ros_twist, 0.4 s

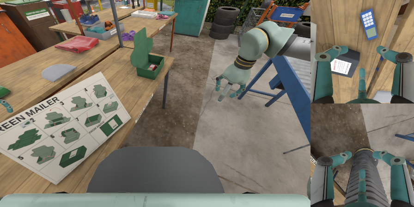R 474 -317 1002, 0 0 -100, -94 -34 0, 59, tips 0 -38 147, 33 19 146, -32 19 147. L 376 723 937, 0 0 -100, -28 96 0, 78, tips 0 47 146, 41 -24 147, -40 -23 147. Base. Head 0 50. Camera 99 5 1378, 64 0 -77, 0 -100 0

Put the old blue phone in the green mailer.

right_twist: {linear: {x: 0.001, y: -0.001, z: -0.001}, angular: {x: 0.00, y: 0.00, z: 0.00}}
right_gripper: {position: 0.059}
right_thumb: {thumb_x: 0.000, thumb_y: 0.000, thumb_z: 0.000}
right_index: {index_x: 0.000, index_y: 0.000, index_z: 0.000}
right_middle: {middle_x: 0.000, middle_y: 0.000, middle_z: 0.000}
left_twist: {linear: {x: 0.001, y: -0.001, z: 0.001}, angular: {x: 0.00, y: 0.00, z: 0.00}}
left_gripper: {position: 0.078}
left_thumb: {thumb_x: 0.000, thumb_y: 0.000, thumb_z: 0.000}
left_index: {index_x: 0.000, index_y: 0.000, index_z: 0.000}
left_middle: {middle_x: 0.000, middle_y: 0.000, middle_z: 0.000}
cmd_vel: {linear: {x: -0.106, y: 0.083}, angular: {z: 0.036}}
head: {pan: 0.00, tilt: 0.00}
